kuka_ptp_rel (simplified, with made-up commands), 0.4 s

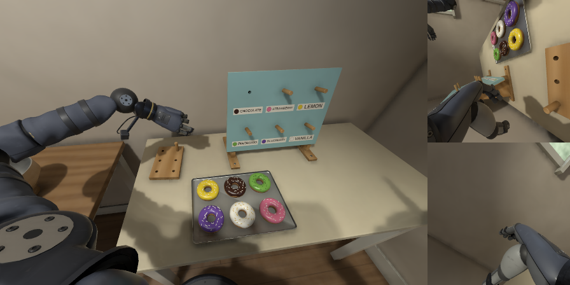R joints 50 68 -4 137 19 -102 138, 472 -428 472, 100 2 -1, 2 -100 -3, 96, tips 15 -12 123, 21 106 124, 4 106 125, -13 107 122, -28 104 102. L joints 56 86 -53 111 113 -46 -101, 529 350 167, 75 2 -66, 9 99 14, 46, tips 15 -16 124, 24 -77 125, 6 -77 125, -10 -40 66, -21 -39 60. Torso joints 594. Head 24 42. Camera 126 34 533, 68 30 -67, 41 -91 0

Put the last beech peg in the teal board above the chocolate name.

R: PTP_REL {A1 -0.23, A2 0.09, A3 0.25, A4 0.03, A5 0.08, A6 0.07, A7 0.04}
L: PTP_REL {A1 -8.16, A2 2.91, A3 -4.43, A4 -8.08, A5 21.69, A6 4.80, A7 -22.43}
L: GRIP(46.0)
